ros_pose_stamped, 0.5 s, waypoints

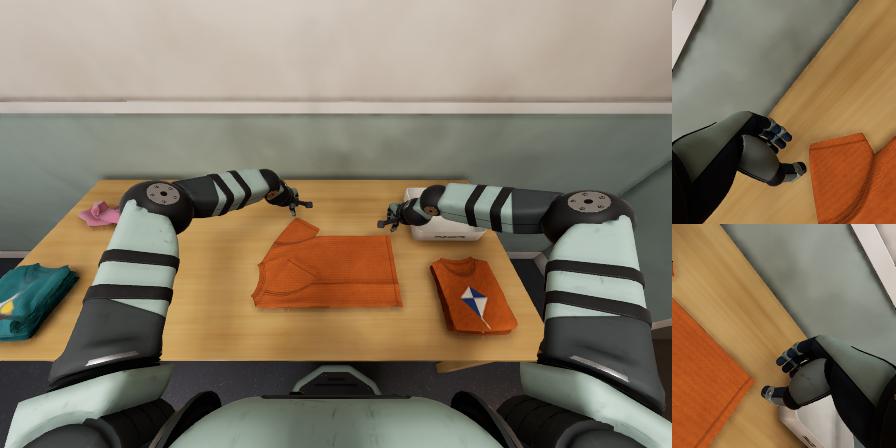R 597 -189 135, 1 1 -100, 100 1 1, 32, tips 13 17 105, 18 62 105, 3 62 105, -11 62 102. L 665 148 134, 0 0 -100, -100 0 0, 32, tips 13 -17 104, 18 -62 105, 3 -62 105, -11 -62 102. Base. Head 0 52. Camera 132 0 734, 61 0 -79, 0 -100 0
right_pose: {position: {x: 0.5966, y: -0.1885, z: 0.1349}, orientation: {x: -0.702, y: -0.712, z: -0.007, w: 0.000}}
right_gripper: {position: 0.0323}
right_thumb: {thumb_x: 0.0129, thumb_y: 0.0170, thumb_z: 0.1045}
right_index: {index_x: 0.0178, index_y: 0.0619, index_z: 0.1050}
right_middle: {middle_x: 0.0033, middle_y: 0.0618, middle_z: 0.1051}
right_ring: {ring_x: -0.0105, ring_y: 0.0619, ring_z: 0.1023}
left_pose: {position: {x: 0.6647, y: 0.1480, z: 0.1344}, orientation: {x: 0.708, y: -0.706, z: 0.000, w: 0.000}}
left_gripper: {position: 0.0324}
left_thumb: {thumb_x: 0.0126, thumb_y: -0.0169, thumb_z: 0.1043}
left_index: {index_x: 0.0179, index_y: -0.0620, index_z: 0.1051}
left_middle: {middle_x: 0.0033, middle_y: -0.0618, middle_z: 0.1052}
left_ring: {ring_x: -0.0106, ring_y: -0.0621, ring_z: 0.1024}
base: {forward: 0.0000, left: 0.0000, turn_left: 0.000}
head: {pan: 0.000, tilt: 0.908}

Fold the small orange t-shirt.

right_pose: {position: {x: 0.6156, y: -0.1881, z: 0.1353}, orientation: {x: -0.702, y: -0.712, z: -0.006, w: 0.001}}
right_gripper: {position: 0.0322}
right_thumb: {thumb_x: 0.0127, thumb_y: 0.0162, thumb_z: 0.1042}
right_index: {index_x: 0.0178, index_y: 0.0618, index_z: 0.1050}
right_middle: {middle_x: 0.0033, middle_y: 0.0614, middle_z: 0.1056}
right_ring: {ring_x: -0.0104, ring_y: 0.0619, ring_z: 0.1026}
left_pose: {position: {x: 0.6941, y: 0.1401, z: 0.1344}, orientation: {x: 0.708, y: -0.706, z: 0.000, w: 0.000}}
left_gripper: {position: 0.0329}
left_thumb: {thumb_x: 0.0125, thumb_y: -0.0163, thumb_z: 0.1043}
left_index: {index_x: 0.0180, index_y: -0.0626, index_z: 0.1055}
left_middle: {middle_x: 0.0033, middle_y: -0.0623, middle_z: 0.1052}
base: {forward: 0.0001, left: 0.0000, turn_left: 0.000}
